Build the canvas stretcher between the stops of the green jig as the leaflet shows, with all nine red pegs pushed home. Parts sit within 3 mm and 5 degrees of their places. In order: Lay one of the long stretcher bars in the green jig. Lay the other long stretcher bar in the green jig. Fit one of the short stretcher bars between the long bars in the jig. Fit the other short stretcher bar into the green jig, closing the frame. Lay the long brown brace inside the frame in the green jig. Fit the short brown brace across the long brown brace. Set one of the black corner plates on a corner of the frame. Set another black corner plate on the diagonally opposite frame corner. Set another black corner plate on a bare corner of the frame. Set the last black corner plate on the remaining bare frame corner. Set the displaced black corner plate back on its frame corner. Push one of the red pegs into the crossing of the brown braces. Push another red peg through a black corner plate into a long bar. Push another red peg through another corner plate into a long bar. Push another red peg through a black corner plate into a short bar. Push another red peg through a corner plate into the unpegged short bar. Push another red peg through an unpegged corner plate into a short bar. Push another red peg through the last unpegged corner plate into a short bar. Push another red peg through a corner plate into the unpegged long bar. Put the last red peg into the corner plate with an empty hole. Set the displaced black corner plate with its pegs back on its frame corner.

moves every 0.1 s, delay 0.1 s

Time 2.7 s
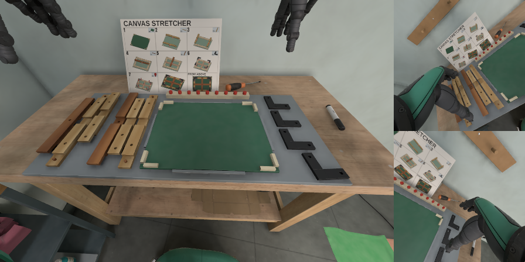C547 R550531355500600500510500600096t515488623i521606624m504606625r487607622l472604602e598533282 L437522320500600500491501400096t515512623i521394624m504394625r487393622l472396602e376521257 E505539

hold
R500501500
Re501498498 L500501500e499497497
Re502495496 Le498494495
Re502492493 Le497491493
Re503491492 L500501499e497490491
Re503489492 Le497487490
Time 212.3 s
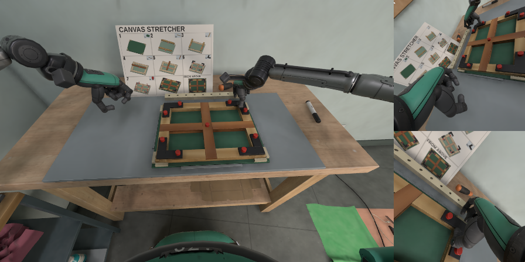C550 R543602382504600501494499600024t517520606i517574607m507543573r490541564l479539559e599537294 L436583345500600500433500425013t517473607i518433608m507457574r490460566l478461560e376534257 E497546

R501442500m500500501r500499501
R510446493499495500500r500499501
R525457482499486500500
R540474471499477501500
R549489465498472502500
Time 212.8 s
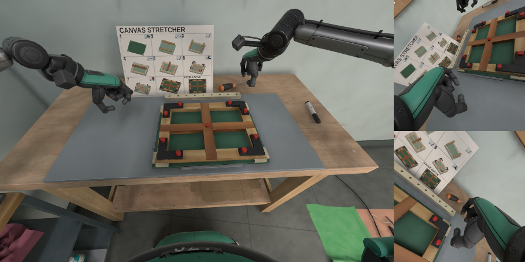C550 R550577377504600501481500598024t517520606i517574607m507543574r490540566l479539559e610531283 L436584346500600500433500425013t517473607i518433608m507457574r490460566l478461560e376535257 E497546

R553497463498471502500
R553500463499470502500
R548504465499472502500
R541508470498475502500
R531514478498482501500
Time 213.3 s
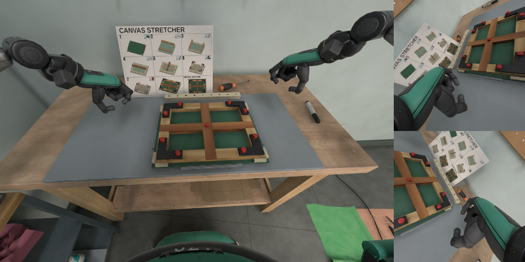C550 R574576359501600501438500579024t517520606i517574607m507543574r490540566l479539559e622535264 L436584346500600500433500425013t517473607i518433608m507457574r490460566l478461560e376535258 E497546

R518520488499490500500
R507519495499496500500
hold
hold
R500500500
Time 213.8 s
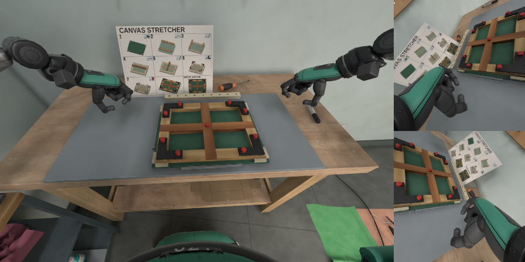C550 R582583353500600500425500567024t517520606i517574607m507543574r490540566l479539559e624537259 L436584346500600500433500425013t517473607i518433608m507457574r490460566l478461560e376535257 E497546

hold
hold
hold
hold
hold
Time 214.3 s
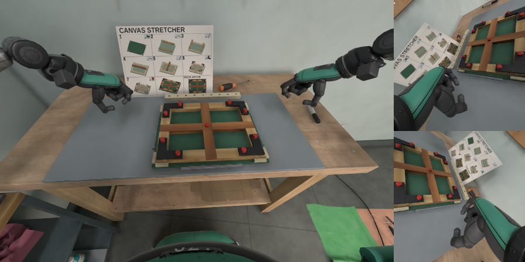C550 R582583353500600500425501567024t517520606i517574607m507543574r490540566l479539559e624537259 L436584346500600500433500425013t517473607i518433608m507457574r490460566l478461560e376535257 E497546

hold
hold
hold
hold
hold
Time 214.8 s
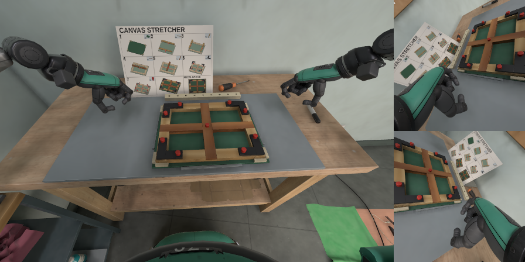C550 R582583353500600500425501567024t517520606i517574607m507543574r490540566l479539559e624537259 L436584346500600500433500425013t517473607i518433608m507457574r490460566l478461560e376535257 E497546

done
